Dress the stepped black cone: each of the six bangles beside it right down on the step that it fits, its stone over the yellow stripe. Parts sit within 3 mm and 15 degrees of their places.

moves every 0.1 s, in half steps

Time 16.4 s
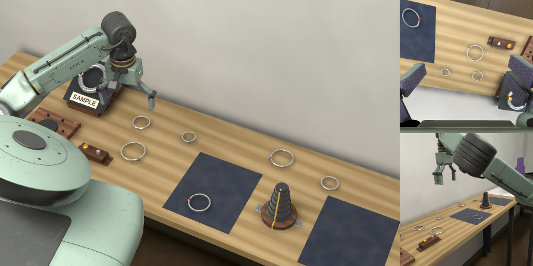C546 R445785560500600500404500529120e376755514

B508468492
B507471493
B506475493
B505479494
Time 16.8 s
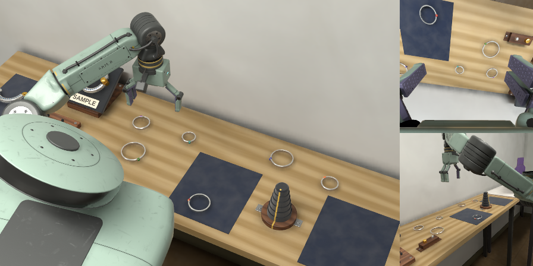C546 R463785558500600500405500531120e392755514

B504484496
B503489497
B502494498
hold
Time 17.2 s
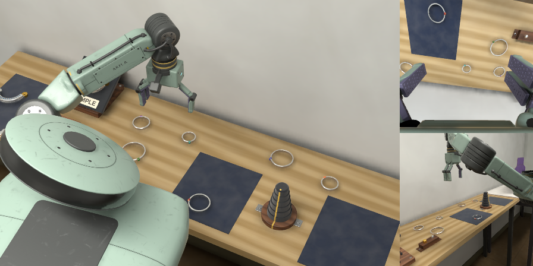C546 R472785557500600500405500533120e399755514

hold
R489518507500494500472
R479538516500486500500
R464562527500478500500
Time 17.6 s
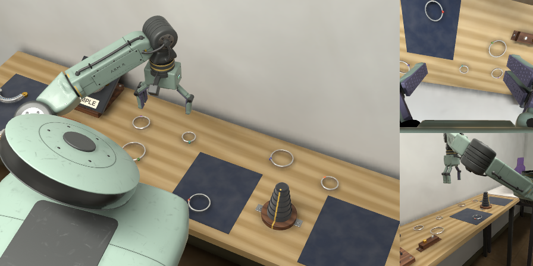C546 R469789559500600500404500528114e397757514

R454580532500474500500e463532491
R449588534500472500500e463534489
R447590536500470500500e465538491
R447590538500470500500e467540493
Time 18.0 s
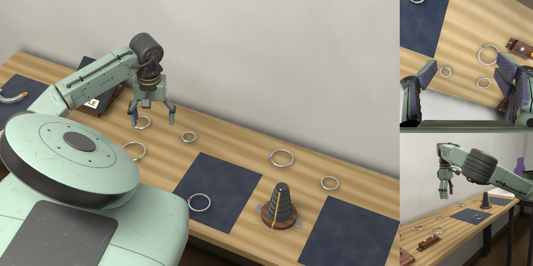C546 R460805565500600500400500509092e389765512

R449588538502472500500e471538494
R449590536502472500500e473540494
R449590536500470500500e478540496
R453582534500470500500e482538497
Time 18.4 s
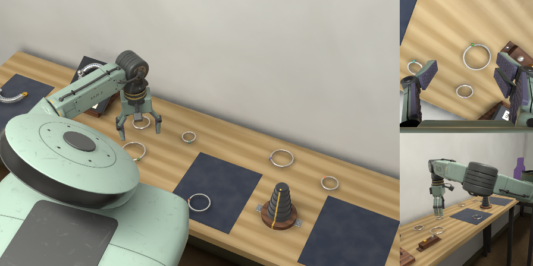C546 R447828575500600499401500484092e383774511

R458576530502472500500e486530497
R471558518502476500500e490524499
R485534509502482502500
R492516505500488502500
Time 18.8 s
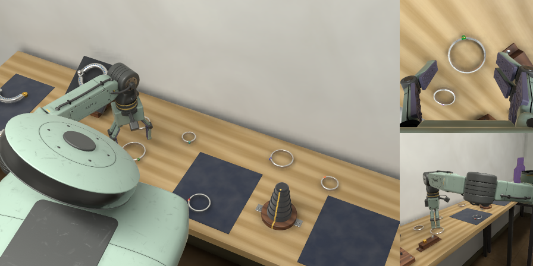C546 R441840579500600500405500468092e381780511

R498504502500496500500
R502500500
hold
hold
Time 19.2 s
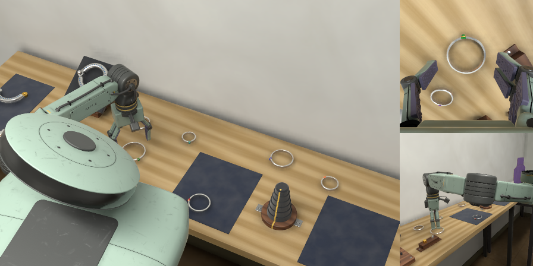C546 R441841579500600500406500465092e381780511

hold
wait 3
R502518500
R502538500
R500542502
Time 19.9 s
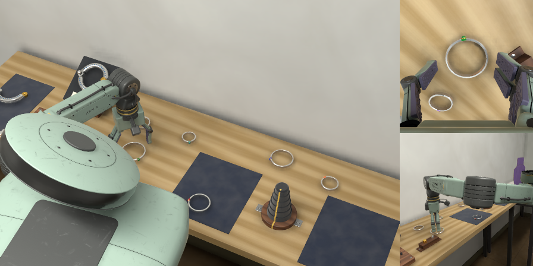C546 R441845579500600500406500465092e381782512

R500534500
R500518500
R500506500
R500500500
hold
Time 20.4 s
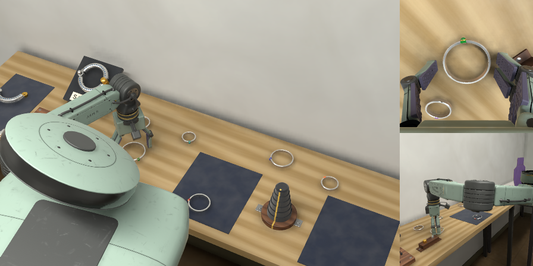C546 R441850579500600500406500465092e380785512

R500498500500500500460
R500500500500500500460
R500500500500500500460
R500500500500500500460
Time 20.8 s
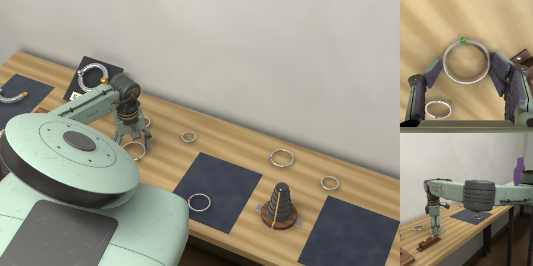C546 R441850579500600500406500465080e380785512

R500500500500500500460
R500500500500500500490
R500500500500500500490
R500500500500500500490
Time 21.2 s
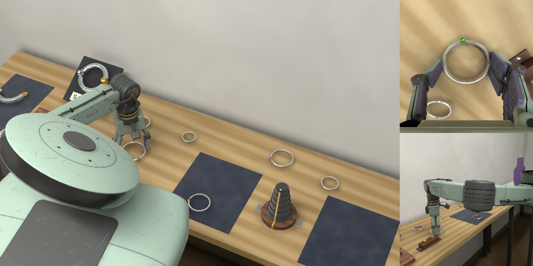C546 R441850579500600500406500465075e380785512

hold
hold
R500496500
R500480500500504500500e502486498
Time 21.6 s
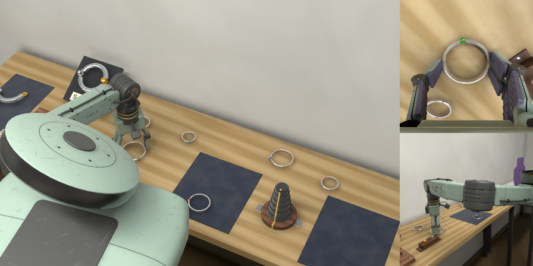C546 R441849579500600500406500465075e380785512

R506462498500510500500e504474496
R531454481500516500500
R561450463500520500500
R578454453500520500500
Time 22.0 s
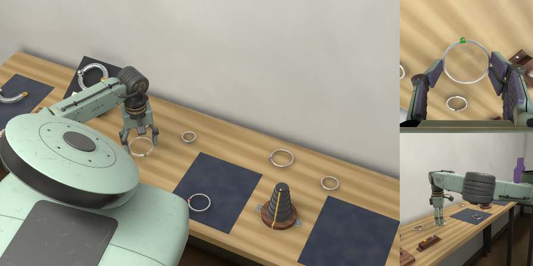C546 R450839574500600501403500477075e382779512

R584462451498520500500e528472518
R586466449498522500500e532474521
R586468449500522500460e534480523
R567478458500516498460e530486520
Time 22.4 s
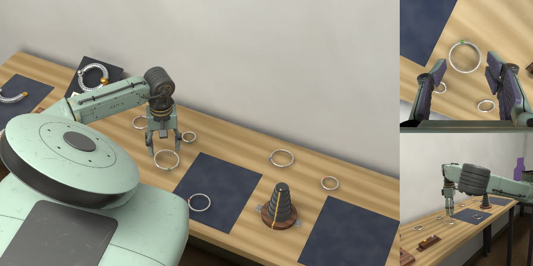C546 R468832563500600501400500493062e389774517

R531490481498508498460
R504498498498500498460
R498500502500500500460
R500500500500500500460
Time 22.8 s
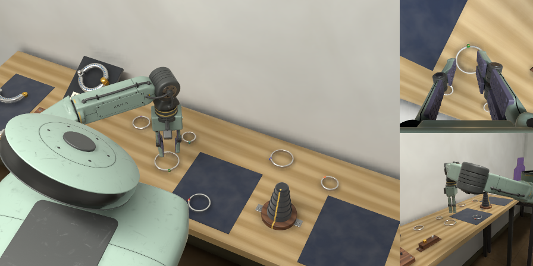C546 R470831562500600500400500495029e391773518

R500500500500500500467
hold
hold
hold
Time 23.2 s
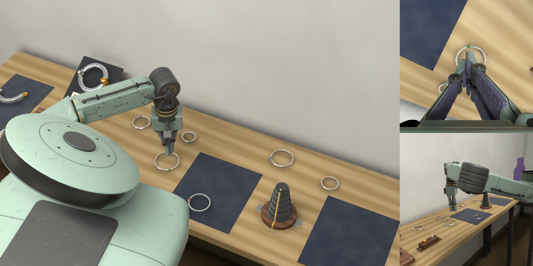C546 R470831562500600500400500495000e391773518

R500500500500500500540
R498506504500502500540
R497514506500502500540
R497518508500502500540
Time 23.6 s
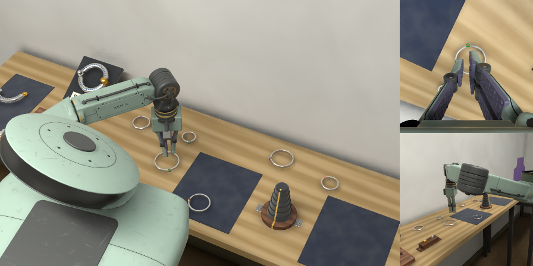C546 R470833563500600500400500496013e391774519

R497518510500504500540
R495516510500504500540
R495516508500504500540
R497518508500504500540
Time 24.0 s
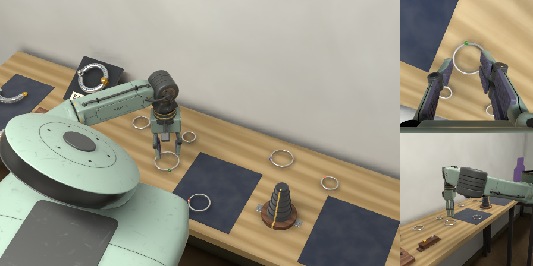C546 R469837565500600500400500499049e391776519

R497518508500502500540
R495516508500502500539
R495516508500504500500
R497518508500504500500
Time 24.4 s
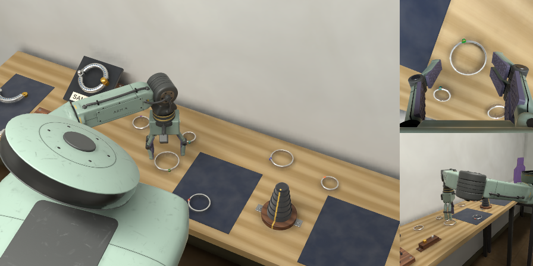C546 R468840567500600500400500501084e390779520

R497516508500504500500
R497516508
R497514506502502500500e500500500
R498508504
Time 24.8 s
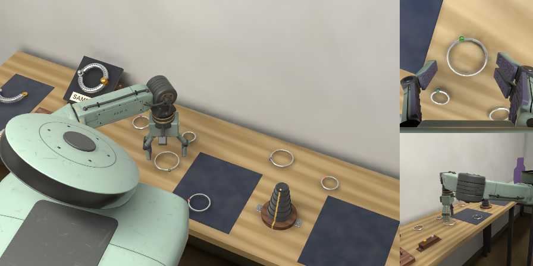C546 R467844568500600500400500503092e390781521

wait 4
R498500500
hold
hold
hold
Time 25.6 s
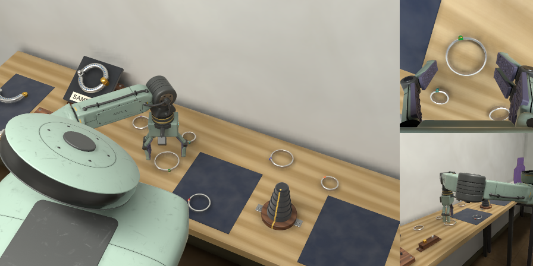C546 R467844568500600500400500503092e390780520

R500514500
R500528500
R500530500498500500500
R500524500
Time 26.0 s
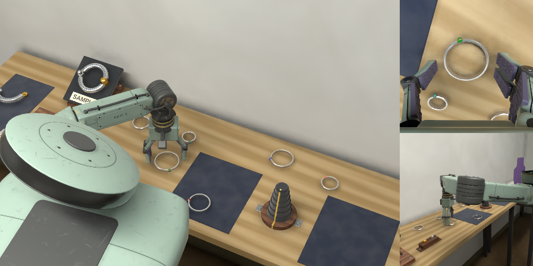C546 R467848568500600500400500503092e390783521

R500514500
hold
hold
hold
R500500500500500500460
